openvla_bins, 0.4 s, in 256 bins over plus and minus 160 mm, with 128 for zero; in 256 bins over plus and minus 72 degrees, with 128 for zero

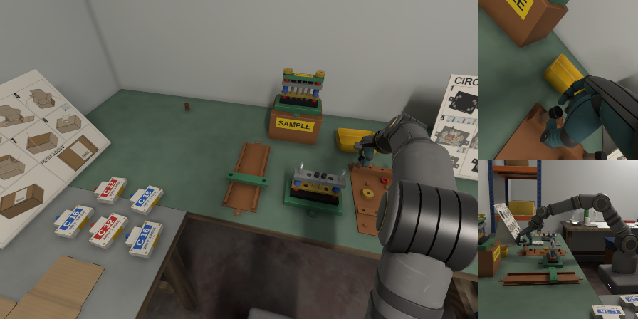R 383 1 717, 0 72 69, 24 -67 70, 17, tips 14 19 91, 14 60 92, 5 37 62. Base. Camera 1345, 0 -73 -69

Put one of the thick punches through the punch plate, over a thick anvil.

128 128 128 128 128 128 30 128 132 128 128 124 128 128 128 128 128 128 128
